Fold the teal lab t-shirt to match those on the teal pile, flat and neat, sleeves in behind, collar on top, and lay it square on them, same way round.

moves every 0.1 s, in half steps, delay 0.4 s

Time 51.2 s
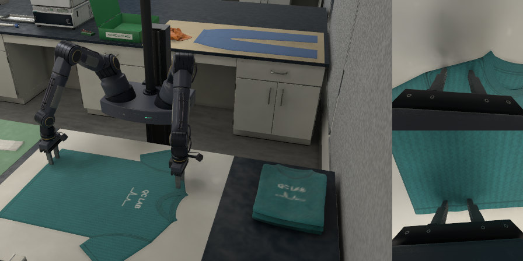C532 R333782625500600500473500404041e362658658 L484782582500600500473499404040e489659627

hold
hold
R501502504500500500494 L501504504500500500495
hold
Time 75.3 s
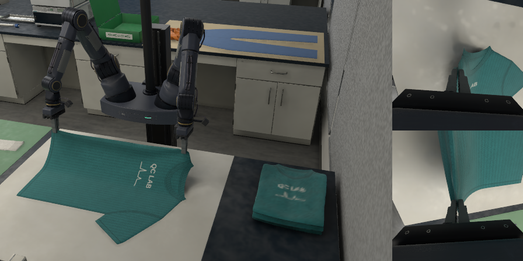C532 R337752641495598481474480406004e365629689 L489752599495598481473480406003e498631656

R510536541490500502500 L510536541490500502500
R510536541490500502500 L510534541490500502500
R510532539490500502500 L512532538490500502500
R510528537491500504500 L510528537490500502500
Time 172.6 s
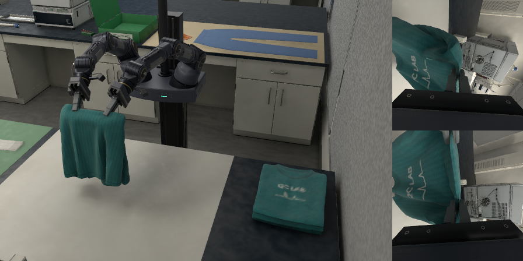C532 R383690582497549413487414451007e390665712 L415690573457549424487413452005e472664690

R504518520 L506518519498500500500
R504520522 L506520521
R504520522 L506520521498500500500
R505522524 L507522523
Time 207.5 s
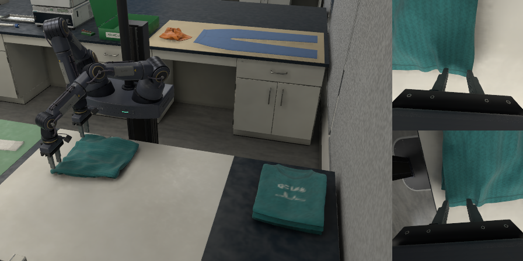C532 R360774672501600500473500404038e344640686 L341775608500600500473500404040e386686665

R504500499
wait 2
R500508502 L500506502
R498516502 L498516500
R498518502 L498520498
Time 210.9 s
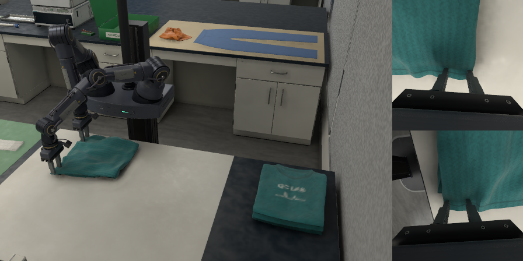C532 R359781672501600500473500404035e350645680 L341781607500600500473500404035e386692664

R500502502500500500495 L502506502500500500494
hold
R502504502500498500494 L503506504500500500495
hold
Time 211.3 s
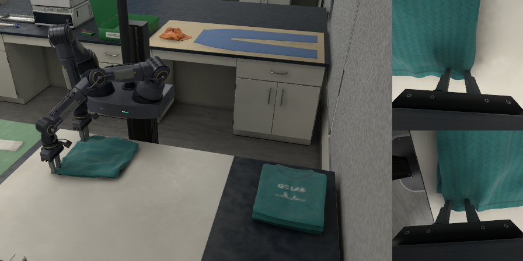C532 R359781672500600500473500404030e351645680 L341781607500600500473500404030e385692664

hold
hold
R501502504502500500490 L502506502500500500490
R501502504502500500490 L502506502500500500490
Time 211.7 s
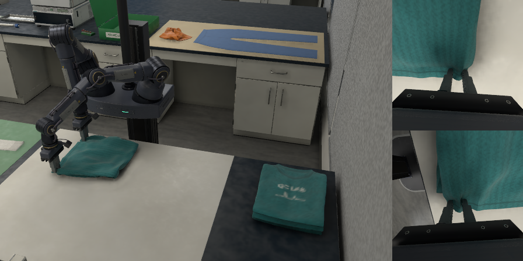C532 R359781672500600499473500404020e351645680 L341781607500600500473500404020e386692664

R500504502500500500495 L502506502500500500494
R500504502500500500495 L503504504500500500494
hold
L502506502
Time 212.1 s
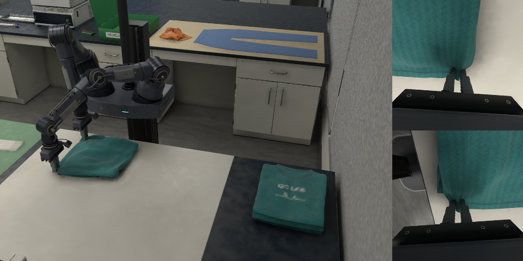C532 R359781672500600500473500404010e349645680 L341781607500600500473500404011e386692664

hold
R500504502500500500490
L502506502500500500490
hold
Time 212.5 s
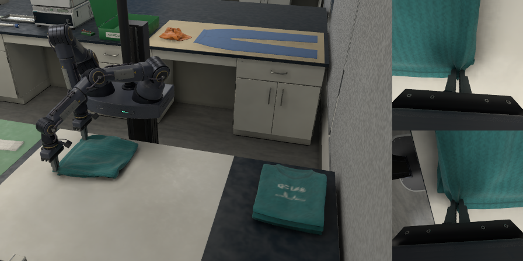C532 R359781672500600500473500404005e350645680 L341781607500600500473500404006e386692664

hold
hold
hold
hold
hold
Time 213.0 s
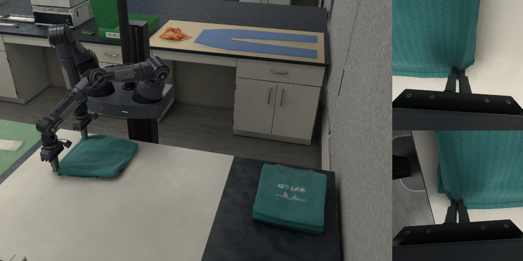C532 R359781672501600500473500404004e350645680 L341781607500600500473500404006e386692664

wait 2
Le510500488
Le518496480
Le521498475
Le521500475
Le521502475
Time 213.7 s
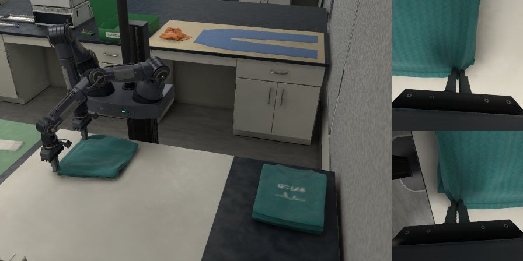C532 R359781672501600500473500404004e350645680 L341781607500600500473500404005e386691663

Le523504475
Le523506475
Le523510475
Le525512474
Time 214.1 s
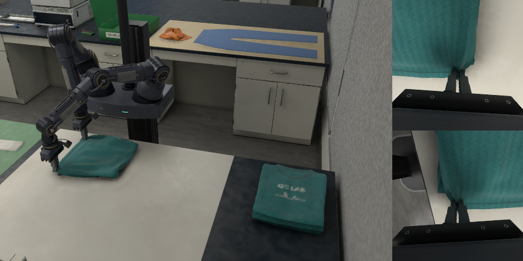C532 R359781672501600500473500404004e350645680 L341781607500600500473500404005e391690658

R502498500 L504500501
R504488499 L506490501
R506478501 L509480502
R509472502 L511472502
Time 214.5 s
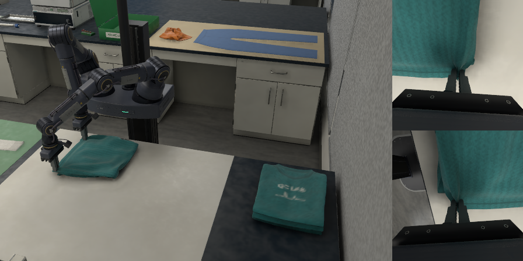C532 R359781672500600500473500404004e349645680 L341781607500600500473500404005e396690653

R511472502 L512470500
R512472500 L514468497
R512470500 L516470499
R516466497500502500500 L518468496e517478492
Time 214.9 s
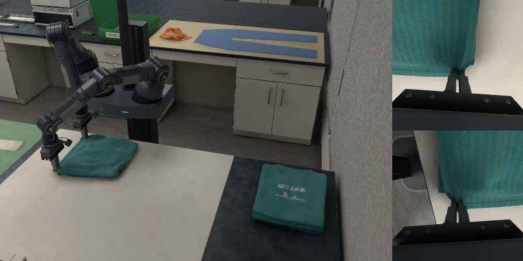C532 R360778672500600500473500404004e347642683 L342778607500600500473500404005e398686652

R520466498 L522464496e521476492
R525464495 L527462494
R531462494 L531460494
R535460493 L535458493
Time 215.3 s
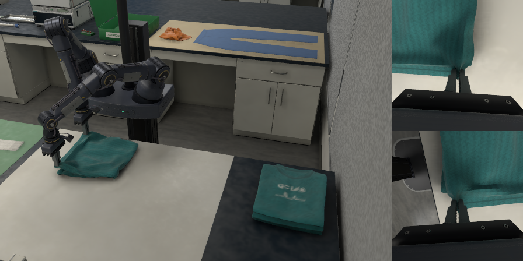C532 R363771671500600500473500404004e344638688 L345772606500600500473500404005e401680651

R541458492 L541458492
R547456488 L547456490
R551456488 L551454488
R554456487 L552454487
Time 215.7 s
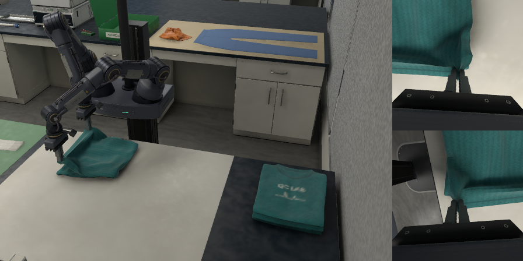C532 R369763669500600500472500404004e342635694 L351763604500600500473500404005e406672651

R556454486 L554454487
R556452486 L556452486
R556452486 L557450488
R553454489 L553450489
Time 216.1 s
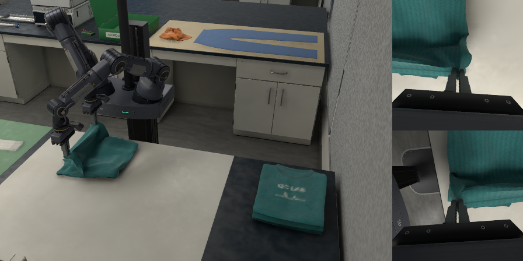C532 R379754666500600500472500404004e344632697 L361754602499600500473500404005e414663650

R553452489 L552452487
R552452487 L552452487
R551456488 L551454488
R549458490 L549456488
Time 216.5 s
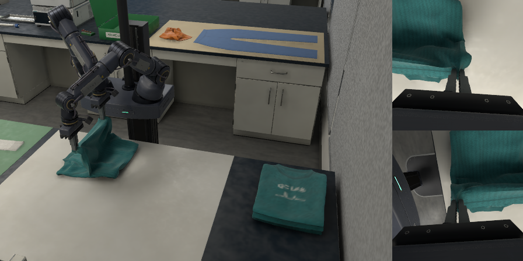C532 R390745663500600500472500404004e347631699 L372745599499600500473500404005e421657651

R547460490 L545460491
R545462489 L545460491
R543464491 L543462491500500498500e531488500
R539466492 L539466492e527490501
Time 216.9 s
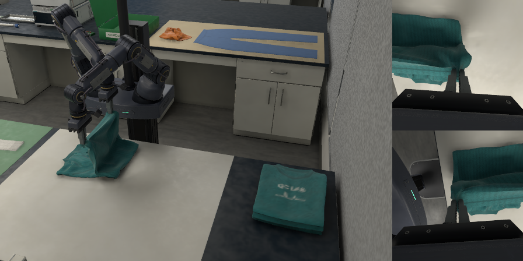C532 R402734660500600500472500404004e352630700 L384734595499600500473500404005e431649653

R535470493 L535470491
R531474494 L533472493
R529476494 L531474494
R527478494 L527476494
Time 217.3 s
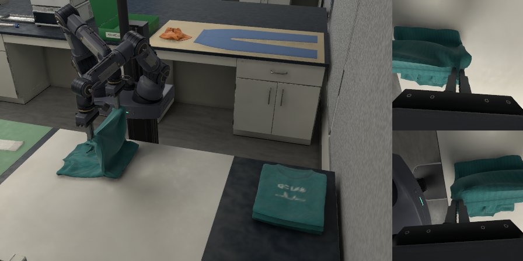C532 R410727658500600500472500404004e355630699 L392727593500600500473500404005e436646654

R524480495 L524478495
R522482496 L522480496
R522482498 L520482496
R520482498 L520484498
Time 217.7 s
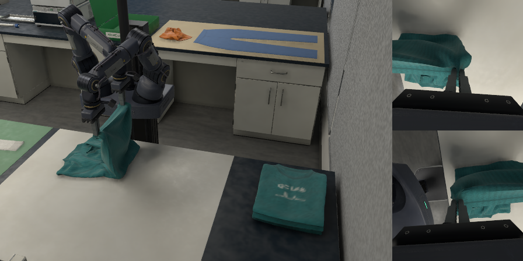C532 R418721656500600500472500404004e360630698 L400721591500600500473500404005e441644655

R514486499 L514486499
L506492501
hold
hold
